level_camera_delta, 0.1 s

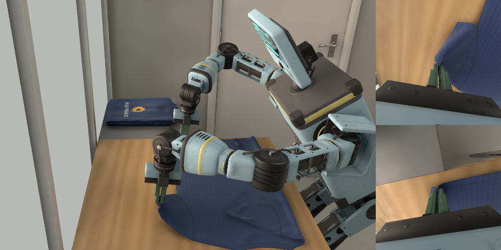R 5 840 1552, -11 99 -1, 99 11 8, 5. L -68 793 1039, -12 99 -2, 99 12 9, 5. Base. Camera 874, 1 45 89, 100 -3 0

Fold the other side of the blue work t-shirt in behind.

R505493501500500504501 L513479502499500504502 B500500500
